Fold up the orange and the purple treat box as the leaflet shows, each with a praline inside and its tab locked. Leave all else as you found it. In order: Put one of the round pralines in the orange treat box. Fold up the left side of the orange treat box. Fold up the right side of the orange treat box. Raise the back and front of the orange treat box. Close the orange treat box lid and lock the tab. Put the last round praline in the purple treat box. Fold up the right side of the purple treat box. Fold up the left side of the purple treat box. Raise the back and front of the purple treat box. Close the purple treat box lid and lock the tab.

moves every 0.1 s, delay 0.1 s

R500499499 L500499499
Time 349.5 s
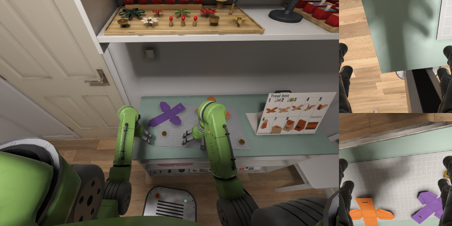C554 R535649313500600500401500515126t518426647i518574647m482574647r482426647e548614243 L453675330500600500599500485126t518574647i518426647m482426647r482574647e452628254

B501497501
B502489504
B504478507
B506467510
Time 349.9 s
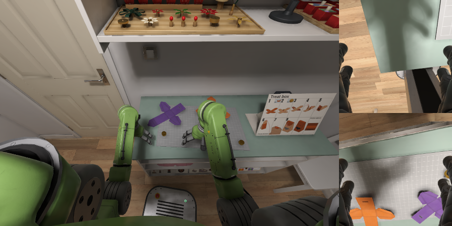C554 R536649313501600500401501515126t518426647i518574647m482574647r482426647e549614243 L454675330501600500599499485126t518574647i518426647m482426647r482574647e453628255

B508458513
B509451516
B510445518
B511441519
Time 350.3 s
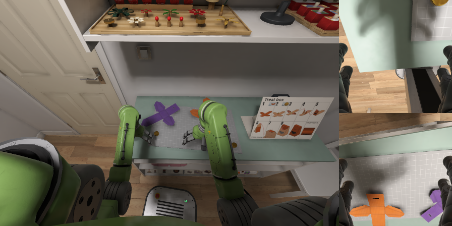C554 R536649313500600500401500515126t518426647i518574647m482574647r482426647e546614242 L454674330500600500599500485126t518574647i518426647m482426647r482574647e449628255

B512439519
B511440519
B511443519
R500500499 L500500499 B510447517
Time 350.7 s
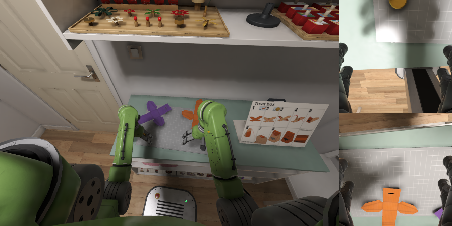C554 R535649313500600500401500515126t518426647i518574647m482574647r482426647e545614242 L453674330500600500599500485126t518574647i518426647m482426647r482574647e448628255

B509452515
B507461513
B505470510
B503481506
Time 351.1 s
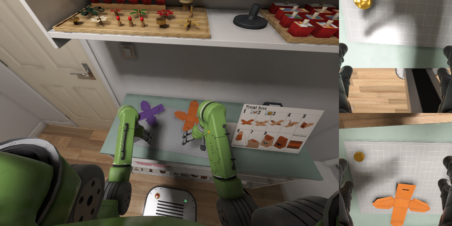C554 R535649313500600500401500515126t518426647i518574647m482574647r482426647e545614243 L452674330500600500599500485126t518574647i518426647m482426647r482574647e448628255

B501492502
hold
hold
hold
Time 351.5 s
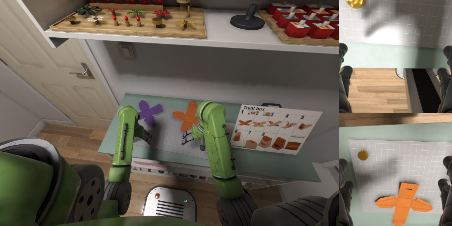C554 R535649313500600500401500515126t518426647i518574647m482574647r482426647e548614243 L453675330500600500599500485126t518574647i518426647m482426647r482574647e451628254

hold
hold
hold
hold
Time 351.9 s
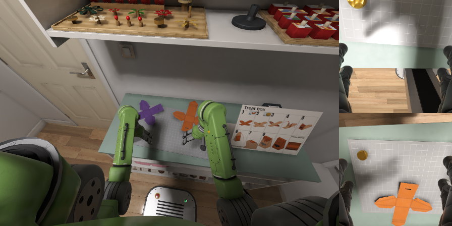C554 R535649313500600500401500515126t518426647i518574647m482574647r482426647e548614243 L453675330500600500599500485126t518574647i518426647m482426647r482574647e452628254

hold
hold
R518514498504500499500t500505500i500495500m500495500r500505500 L511500503501514500500t500495500i500505500m500505500r500495500
R537529496507500499500t500510500i500490500m500490500r500510500e504529479 L523501507502529499500t500489500i500511500m500511500r500489500e501501503
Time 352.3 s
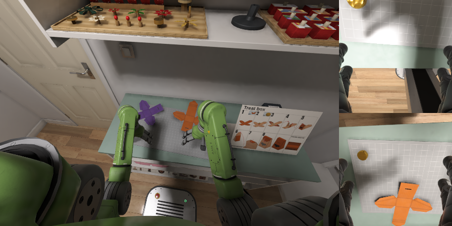C554 R536650314500600501401500515126t518426647i518574647m482574647r482426647e548614243 L454675330500600500598500483126t518574647i518426647m482426647r482574647e452628254

R545535495508500499500t500511500i500489500m500489500r500511500 L528501509502534499500t500488500i500512500m500512500r500488500
R544534496509500499500t500510500i500489500m500489500r500511500 L527500508501534499500t500490500i500511500m500511500r500489500
R541532497509500498500t500507500i500489500m500489500r500511500 L527500509501534499500t500493500i500510500m500510500r500490500
R537530497508501498500t500506500i500489500m500489500r500511500 L526501509501534498500t500495500i500504500m500504500r500496500
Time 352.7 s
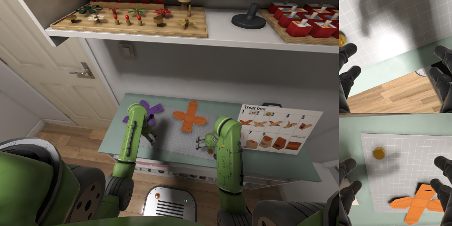C554 R555664312501599513401499515104t518440647i518560647m482560647r482440647e549626233 L465674334501600502577500436104t518560647i518440647m482440647r482560647e452628258

R529523497506501498500t500505500i500489500m500489500r500511500 L526501509502534498500t500495500i500504500m500504500r500496500
R521516498504500498500t500506500i500489500m500489500r500511500 L526501509501534498500t500499501i500510501m500510501r500490501
R511508498503500499500t500507500i500489500m500489500r500511500 L526501509501533498500t500503500i500501500m500501500r500499500
Rt500508500i500489500m500489500r500511500 L526501509501533497500t500499500i500500499m500500499r500500499
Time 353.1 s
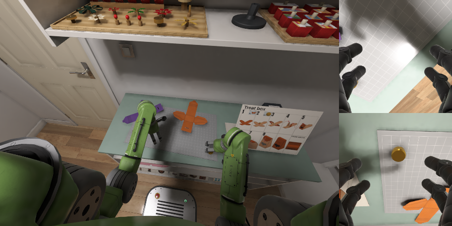C554 R566673312503598520401500515083t518447647i518547647m482547647r482453647e547632228 L477675338504600501536500407091t518556647i518448647m482448647r482552647e455629264

R500500499t500509500i500489500m500489500r500511500 L526501509500534497500t500490500i500512500m500512500r500488500
Rt500509500i500495500m500495500r500505500 L526500509500534498500t500498499i500499499m500499499r500501499
Rt500509500i500495500m500495500r500505500 L526501509500534498500t500500499i500497500m500497500r500503500
Rt500509500 L526501509500534497500
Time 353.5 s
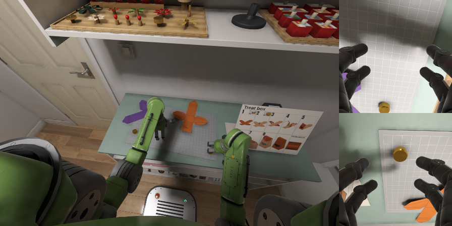C554 R566673312503598521401500515062t518458647i518536647m482536647r482464647e547633227 L489676342507600498485499401084t518552647i518452647m482452647r482548647e458629271

Rt500505499i500488498m500488498r500512498 L527500509500534497500t500501500
Rt500501500i500499500m500499500r500501500 L526500509500533498500
Rt500502500 L526501510499534498500
L527501510499534498500
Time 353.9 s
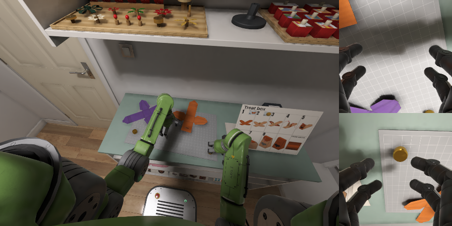C554 R566673312503598521401500515050t518464647i518530646m482530646r482470646e547633226 L500677347508599493439499421091t518554647i518446647m482446647r482554647e464628280

L527500509499533498500
L526500509499534499500
L526500509499534499500
L527500509499534499500
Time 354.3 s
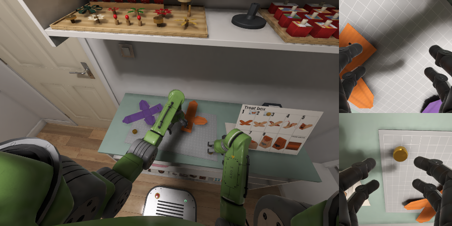C554 R566673312503598521401500515051t518466647i518533647m482533647r482467647e547633226 L512677351504599487408499462091t518554647i518446647m482446647r482554647e472624290

L527500509499534499500
L526501509499533499500
L525500508499531499500
L522500507499527499500
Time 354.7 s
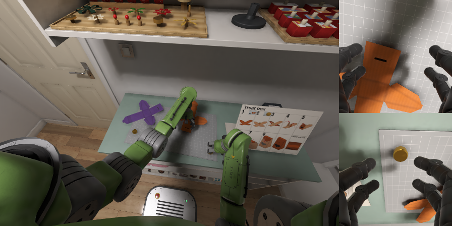C554 R566673312503598521401500515051t518466647i518533647m482533647r482467647e547633226 L523678355497599483401499512091t518554647i518446647m482446647r482554647e482618299

L512499504500516499500
L503499501
L499499499501501500500
hold
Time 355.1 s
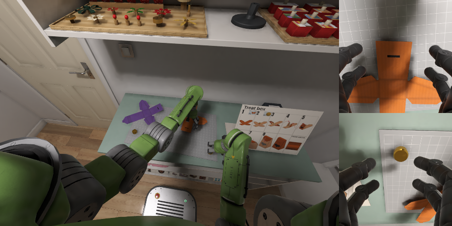C554 R566673311503598521401500515051t518466647i518533647m482533647r482467647e546633226 L528678357494598483405500531091t518554647i518446647m482446647r482554647e487613303

hold
L499500499
hold
hold
L498499498
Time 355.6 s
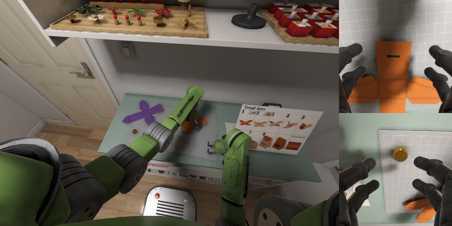C554 R566673312503598521401500515051t518466647i518533647m482533647r482467647e546633226 L528678357494598484405499532091t518554647i518446647m482446647r482554647e488614303

hold
hold
hold
hold
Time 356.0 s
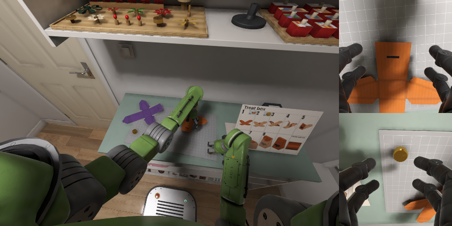C554 R566673312503598521401500515051t518466647i518533647m482533647r482467647e547633226 L528678356494598484405500532091t518554647i518446647m482446647r482554647e488614303

R499499499e501502502 Le500501501
Re501505503 Le500505501
Re501508504 Le501509501
Re502510505 Le501509502
Re502509505 Le501507502
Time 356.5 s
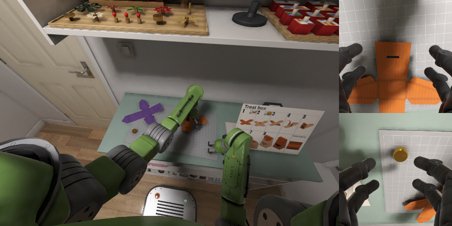C554 R566671312503598521401500515051t518466647i518533647m482533647r482467647e547632227 L528676356494598484405499532091t518554647i518446647m482446647r482554647e487614303

Re501505504 Le501504502
hold
hold
hold
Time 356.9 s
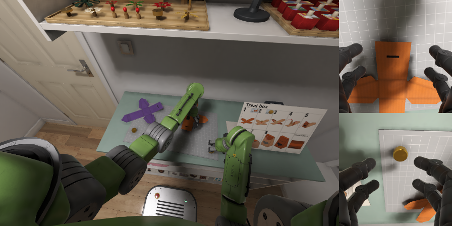C554 R566668311503598521401500515051t518466647i518533647m482533647r482467647e547632227 L528673356494598484405499532091t518554647i518446647m482446647r482554647e488614303

Re501500502 Le501500501
hold
L500507500
L502524501500500499500
L502533502
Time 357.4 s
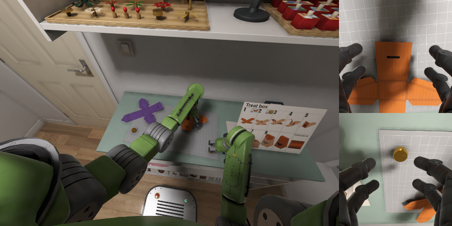C554 R566668312503598521401500515051t518466647i518533647m482533647r482467647e547632228 L528676357494598483405500532091t518554647i518446647m482446647r482554647e488614303

L502530502
L501522501
L500515500
L499508499
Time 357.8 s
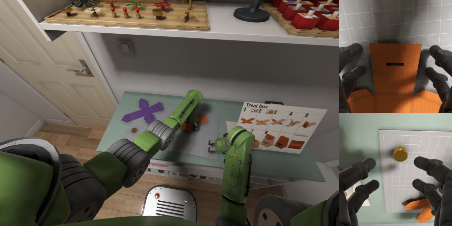C554 R566668311503598521401500515051t518466647i518533647m482533647r482467647e547632227 L529688357494598483405500532091t518554647i518446647m482446647r482554647e489613305

L499503499
hold
R500500500
hold
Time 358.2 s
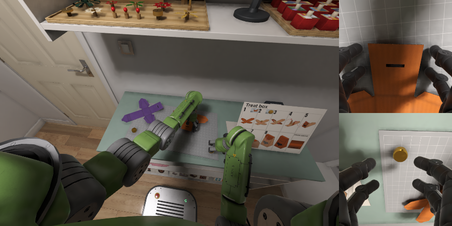C554 R566668312503598521401500515051t518466647i518533647m482533647r482467647e547632228 L530689358495599484405500532091t518554647i518446647m482446647r482554647e489613306

L499501499t500493500i500504500m500505500r500495500
L499500499t500487500i500510500m500510500r500490500
L499499499t500487500i500511500m500512500r500488500
Lt500493500i500511500m500512500r500488500
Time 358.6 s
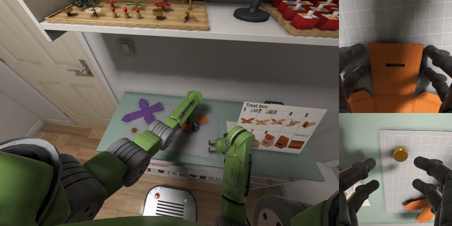C554 R566668312503598521401500515051t518466647i518533647m482533647r482467647e547632228 L530689358495599484405500532077t518545647i518452647m482451647r482549646e489613306

Lt500497500i500510500m500511500r500488500
Lt500510500i500505500m500505500r500495500
Lt500506500i500502500
Lt500496500i500510499m500511499r500489499
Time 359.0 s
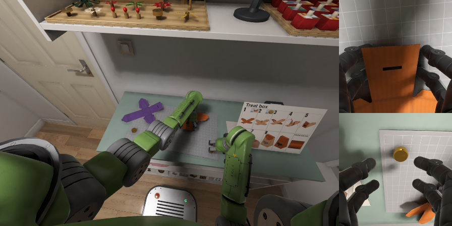C554 R566668312503598521401500515051t518466647i518533647m482533647r482467647e547632228 L529688358495599484405500532068t518545647i518462647m482461647r482539647e489613306

Lt500487499i500516498m500516498r500484498
Lt500488499i500516498m500516498r500484498
Lt500489498i500514497m500514497r500485497
Lt500500501i500490501m500490501r500509501
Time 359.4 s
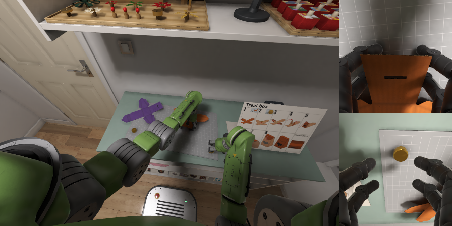C554 R566668312503598521401500515051t518466647i518533647m482533647r482467647e547632227 L529689358495598483405500532043t518535646i518476645m482475645r482525645e489613305

Lt500502501m500486502r500513502
Li500485502m500484502r500515502
Li500494501m500494501r500507501
Lm500499500
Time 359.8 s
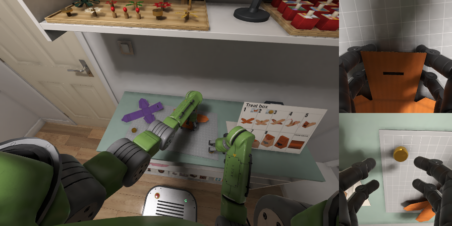C554 R566668312503598521401500515051t518466647i518533647m482533647r482467647e547632228 L530688358495598484405500532054t518535647i518465646m482463647r482536647e489613306

hold
Lm500502500
L496497497500502500500m500502500r500500501
L491495496500504500500r500499500
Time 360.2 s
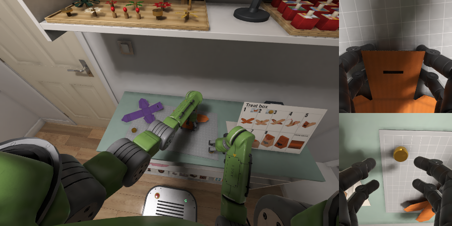C554 R566668312503598521401500515051t518466647i518533647m482533647r482467647e547632228 L529688358495598484405500532055t518535647i518464647m482463647r482538647e489613306

L487493494500507500500
L483491493500509500500
L478493490500512500500r500499500
L472497487499516500500
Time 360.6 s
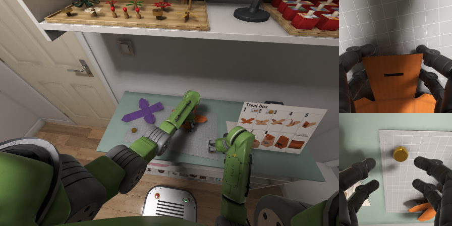C554 R566668312503598521401500515051t518466647i518533647m482533647r482467647e547632227 L524685355493599485410500543055t518535647i518464647m482464647r482536647e486618302

L469500487499518500500
L470500488500519500500
L471500489500518501500
L471500489499518501500
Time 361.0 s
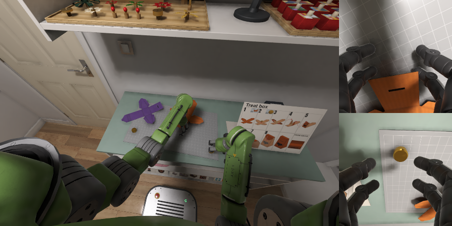C554 R566668312503598521401500515051t518466647i518533647m482533647r482467647e547632228 L511685351490599487424500565055t518535647i518464647m482464647r482536647e478627294

L472500490499518501500
L473500491500518501500
L474500491500518501500
L476500492500518500500
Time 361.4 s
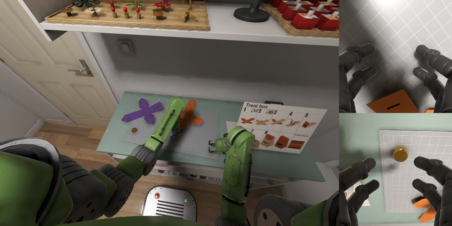C554 R566668312503598521401500515051t518466647i518533647m482533647r482467647e547632228 L499685347486599491445500583055t518535647i518464647m482464647r482536647e471632286

L477500493499518500500
L477500493499518501500
L478499494500518501500
L479500494500518500500
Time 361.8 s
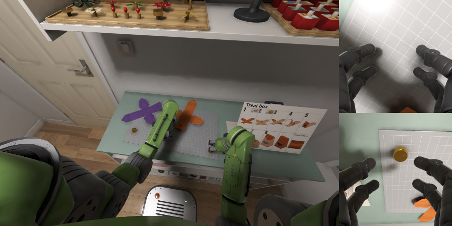C554 R566668312503598521401500515051t518466647i518533647m482533647r482467647e547632228 L489685344484599494469500595055t518535647i518464647m482464647r482536647e466636280

L481500494500518500500
L482502495500516501500
L487506496500511501500
L493509498500505500500
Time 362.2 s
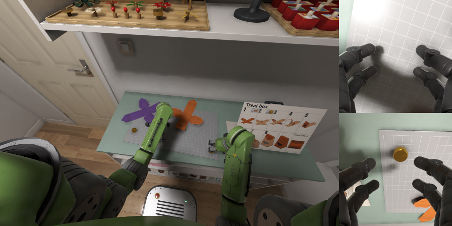C554 R566668312503598521401500515051t518466647i518533647m482533647r482467647e547632228 L481686342483598498494500600055t518535647i518464647m482464647r482536647e462639275

L497507499500502500500
L499502500
hold
hold
hold
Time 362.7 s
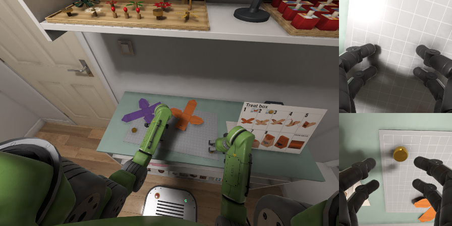C554 R566668312503598521401500515051t518466647i518533647m482533647r482467647e547632228 L480688342483598499497501600055t518535647i518464647m482464647r482536647e461640273

hold
L507478502500494500500t500505500i500496500m500496500r500505500
L515458506500488500500t500511500i500490500m500490500r500510500
L528464512500478500500t500515500i500485500m500485500r500515500
L539483516500469500500t500514500i500485500m500485500r500514500
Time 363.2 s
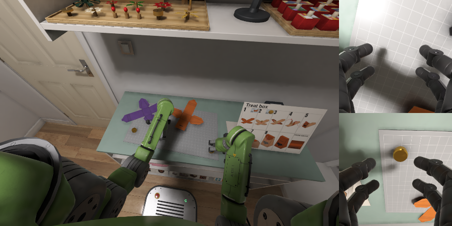C554 R567668312503598521401500515051t518466647i518533647m482533647r482467647e547632228 L485678344483599497484500599068t518543647i518458647m482458647r482542647e463637277

L545494519500464500500
L546497520500463500500
L546498520500463499500
L544497519501464499500
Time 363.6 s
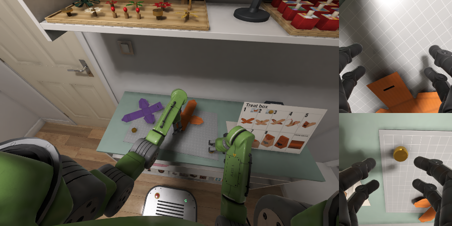C554 R566668312503598521401500515051t518466647i518533647m482533647r482467647e547632228 L504675352486598488436500577091t518554647i518446647m482446647r482553647e474625291

L537495515501470499500
L528494511501477499500
L516495506501486499500
L505497502
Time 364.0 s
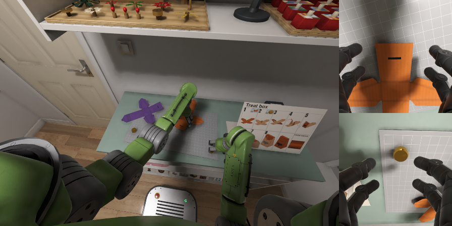C554 R566668311503598521401500515051t518466647i518533647m482533647r482467647e547632227 L519674358492598483411500545092t518554647i518446647m482446647r482553647e483614302

hold
hold
hold
Le499490499
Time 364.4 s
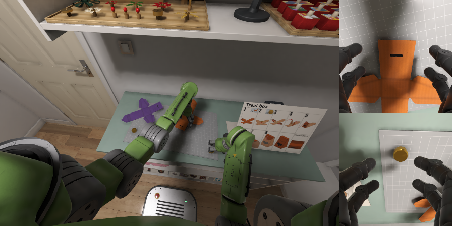C554 R566668312503598521401500515051t518466647i518533647m482533647r482467647e547632228 L519673359492598484410500544092t518554647i518446647m482446647r482553647e484614303

Le499489499
hold
L499507499
L499522500
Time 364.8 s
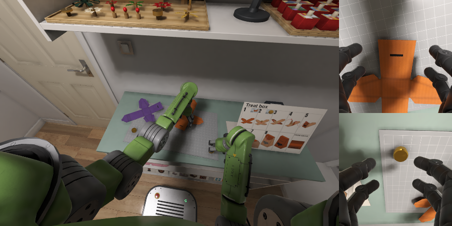C554 R566668312503598521401500515051t518466647i518533647m482533647r482467647e547632228 L519674359493598484410500544092t518554647i518446647m482446647r482553647e483612303

L499531500
L498527500
L498520500
L499513500
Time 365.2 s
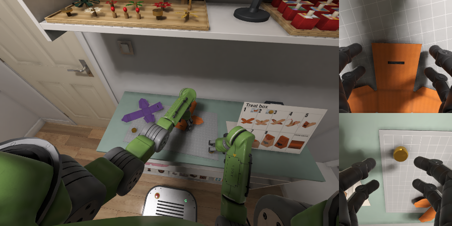C554 R566668312503598521401500515051t518466647i518533647m482533647r482467647e547632227 L519685359492598483410500544092t518554647i518446647m482446647r482553647e484614304

L499508499
hold
hold
Lt500497500i500501500m500502500r500499500
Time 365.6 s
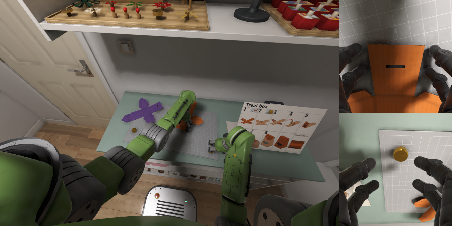C554 R566668312503598521401500515051t518466647i518533647m482533647r482467647e547632228 L519688359492598484410500544092t518554647i518446647m482446647r482553647e484615304

Lt500491500i500507500m500507500r500493500
Lt500487500i500511500m500511500r500489500
Lt500490500i500511500m500512500r500489500
Li500511500m500512500r500489500
Lt500498500i500505500m500505500r500495500
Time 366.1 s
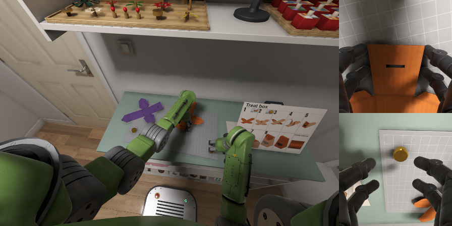C554 R566668312503598521401500515051t518466647i518533647m482533647r482467647e547632227 L519688359492598484410500544071t518542647i518455647m482456647r482545647e484615304

Lt500497500i500505500m500505500r500495500
Lt500496500i500504500m500504500r500495500
Lt500495500
Lt500497499i500504499m500504499
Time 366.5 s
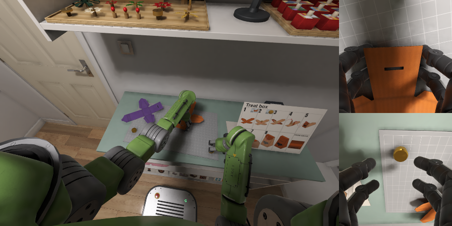C554 R566668312503598521401500515051t518466647i518533647m482533647r482467647e547632228 L519688359492598484410500544061t518539647i518462647m482462647r482540647e484615304

Lt500493498i500510498m500510498r500490498
Lt500490498i500515497m500514497r500485497
Lt500494500i500510499m500509499r500490499
Lt500496500i500505500r500495500
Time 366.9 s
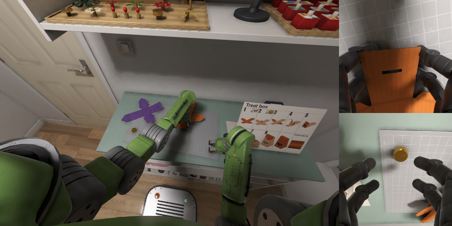C554 R566668312503598521401500515051t518466647i518533647m482533647r482467647e547632228 L519688359492598484410500544046t518532645i518470645m482470645r482532646e484615304

Lt500498501i500502501m500502501r500498501
Lt500506501i500490502m500491502r500508501
Lt500507501i500489501m500489502r500509501
Lm500490501
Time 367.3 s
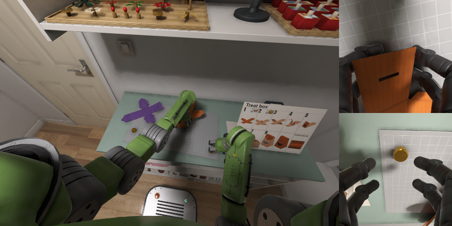C554 R566668312503598521401500515051t518466647i518533647m482533647r482467647e547632227 L519688359492598484410500544038t518529646i518474646m482474646r482528646e484615304

Lt500503500r500504500
hold
hold
hold
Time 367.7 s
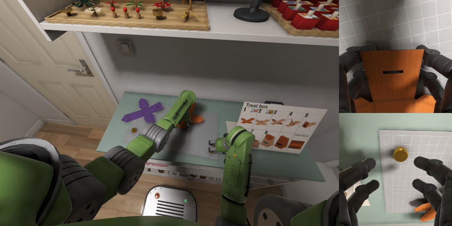C554 R566668312503598521401500515051t518466647i518533647m482533647r482467647e547632228 L519688359493598484410500544055t518535647i518465646m482465647r482535647e484615304

L500499499501500500500
hold
L499499499
hold
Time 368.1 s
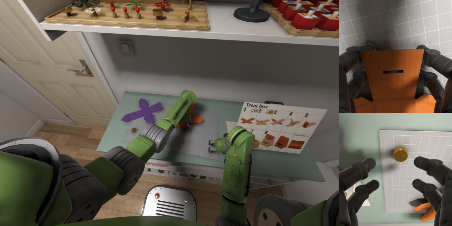C554 R566668312503598521401500515051t518466647i518533647m482533647r482467647e547632227 L519688359493599485410500544055t518535647i518464646m482464647r482536646e484615303

hold
L499494499
L498489499
L497489498500501500500
L495493497500502500500
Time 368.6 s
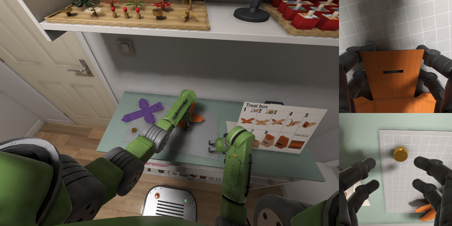C554 R566668312503598521401500515051t518466647i518533647m482533647r482467647e547632227 L519686359493599485410500544055t518535647i518464646m482464647r482536646e483615303

L492497495500504500500
L490498494500506500500
L487499492500508500500
L484500491500510500500
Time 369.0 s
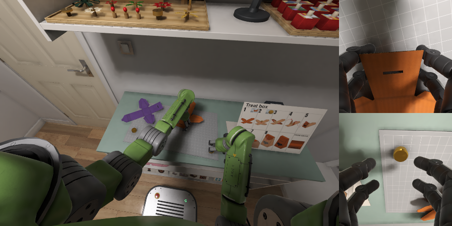C554 R566668312503598521401500515051t518466647i518533647m482533647r482467647e547632228 L516684358492599485413500549055t518535647i518464646m482464647r482536646e481617301

L480500490499512500500
L478499489499514500500
L476499488500516500500
L475500487500517501500
